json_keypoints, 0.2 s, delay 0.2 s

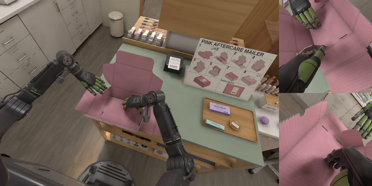R 477 -59 867, 9 0 -100, -6 100 0, 79, tips 15 0 124, 21 95 125, 4 93 125, -13 94 121, -27 95 107. L 492 232 913, -2 25 -97, -16 96 25, 29, tips 55 -104 74, 26 -142 99, 4 -153 102, -18 -145 98, -40 -123 85. Base. Camera 146 -167 1580, 54 13 -83, 32 -95 5
{"right": {"points": [466.2, -59.8, 986.3, 479.6, -108.7, 866.9, 473.4, -10.1, 866.6], "thumb": [15.1, 0.3, 124.2], "index": [20.9, 95.1, 124.8], "middle": [3.9, 93.1, 125.0], "ring": [-12.8, 94.1, 121.1], "little": [-27.3, 94.9, 107.1]}, "left": {"points": [494.7, 201.8, 1029.4, 488.5, 255.0, 919.3, 496.1, 208.3, 907.1], "thumb": [55.4, -103.7, 74.3], "index": [25.7, -142.2, 98.8], "middle": [3.5, -152.9, 102.3], "ring": [-17.8, -144.9, 97.7], "little": [-40.1, -122.8, 84.9]}, "base": [0.0, 0.0, 0.000]}

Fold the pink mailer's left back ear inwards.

{"right": {"points": [465.0, -54.8, 974.0, 477.9, -110.7, 856.9, 472.0, -8.7, 852.2], "thumb": [15.3, 0.2, 124.2], "index": [20.7, 100.8, 123.9], "middle": [4.6, 93.5, 125.3], "ring": [-12.9, 93.9, 121.1], "little": [-28.1, 95.4, 107.2]}, "left": {"points": [467.6, 132.1, 1030.3, 441.7, 177.8, 919.7, 465.3, 137.1, 908.0], "thumb": [55.8, -103.9, 74.3], "index": [27.0, -143.5, 96.3], "middle": [5.0, -153.8, 101.5], "ring": [-17.9, -145.0, 97.5], "little": [-40.2, -122.6, 85.4]}}
